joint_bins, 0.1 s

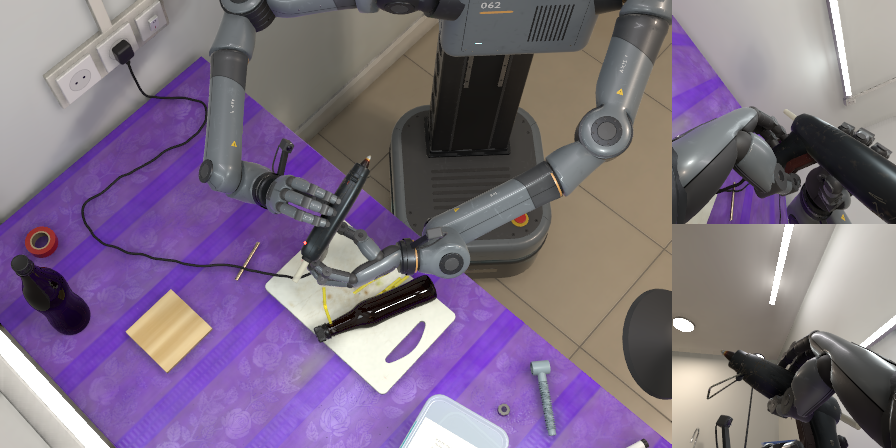R joints -18 78 7 93 -144 -66 -95, 486 -356 316, 45 89 6, 33 -22 92, 42, tips 16 15 124, 26 74 124, 6 74 124, -15 75 121. L joints 71 -2 -82 52 35 26 139, 519 -378 238, -52 -83 20, -83 55 12, 48, tips 16 -15 123, 27 -80 125, 6 -78 124, -16 -80 121. Torso joints 584. Camera 1124 -325 1641, -42 -2 -91, 2 100 -3

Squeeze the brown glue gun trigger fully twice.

128 129 129 128 128 128 128 73 128 128 128 128 128 128 128 128 128 128 128 128 131 128 124 126 135 130 127 75 128 128 128 128 129 127 128 129 128 128 129 128 127
